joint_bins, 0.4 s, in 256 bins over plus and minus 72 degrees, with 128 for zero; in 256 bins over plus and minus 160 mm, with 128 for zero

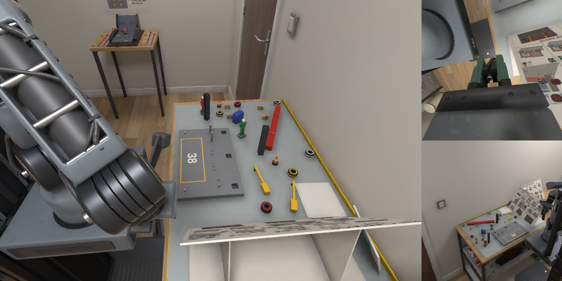R joints 43 -7 136 19 71 -138, 262 -109 236, -2 45 -90, 100 -7 -5, 20. Torso joints 572. Base. Camera 347 -345 609, 7 74 -67, 100 -9 1

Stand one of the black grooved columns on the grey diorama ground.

89 140 125 139 110 155 1 128 128 128 128
